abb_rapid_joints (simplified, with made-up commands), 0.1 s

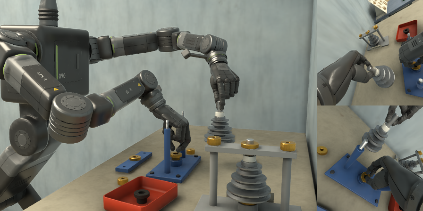R joints 61 20 -74 107 28 -92 71, 462 0 870, -2 0 -100, 100 8 -2, 5, tips 16 38 123, 23 57 124, 6 57 124, -10 40 65, -21 39 59. L joints 102 31 -104 78 115 -43 -23, 586 66 998, 4 -8 -100, -49 87 -9, 1, tips 17 -37 124, 16 -60 125, 7 -45 63, -10 -43 56, -22 -42 51. Torso joints 293. Base. Camera 781 -1010 1168, -34 93 -15, 94 35 -1
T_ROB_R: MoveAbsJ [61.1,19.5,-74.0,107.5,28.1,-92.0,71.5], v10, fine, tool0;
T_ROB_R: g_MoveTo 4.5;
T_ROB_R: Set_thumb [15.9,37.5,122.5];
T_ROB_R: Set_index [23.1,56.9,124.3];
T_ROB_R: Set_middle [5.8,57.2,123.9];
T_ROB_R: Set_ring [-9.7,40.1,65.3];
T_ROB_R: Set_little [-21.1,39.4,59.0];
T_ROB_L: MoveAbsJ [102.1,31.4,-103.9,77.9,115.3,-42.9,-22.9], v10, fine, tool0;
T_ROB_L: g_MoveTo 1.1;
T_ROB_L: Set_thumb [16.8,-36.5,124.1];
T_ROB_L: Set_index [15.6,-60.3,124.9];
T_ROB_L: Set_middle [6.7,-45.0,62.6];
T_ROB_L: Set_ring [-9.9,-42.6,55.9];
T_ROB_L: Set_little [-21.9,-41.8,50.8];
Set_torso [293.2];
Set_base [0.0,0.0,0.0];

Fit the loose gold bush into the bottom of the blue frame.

T_ROB_R: MoveAbsJ [60.8,19.5,-74.1,107.6,27.8,-91.9,71.6], v20, fine, tool0;
T_ROB_R: g_MoveTo 12.4;
T_ROB_R: Set_thumb [14.9,33.5,124.5];
T_ROB_R: Set_index [24.1,60.4,125.9];
T_ROB_R: Set_middle [6.7,60.6,125.3];
T_ROB_R: Set_ring [-10.0,40.1,65.8];
T_ROB_R: Set_little [-21.1,39.5,59.7];
T_ROB_L: MoveAbsJ [102.6,31.6,-103.8,78.2,115.4,-43.2,-22.6], v80, fine, tool0;
T_ROB_L: g_MoveTo 0.0;
T_ROB_L: Set_thumb [22.2,-77.7,99.2];
T_ROB_L: Set_index [24.8,-20.5,99.9];
T_ROB_L: Set_middle [6.6,-45.0,62.5];
T_ROB_L: Set_ring [-10.0,-42.8,55.7];
T_ROB_L: Set_little [-21.5,-41.8,50.7];
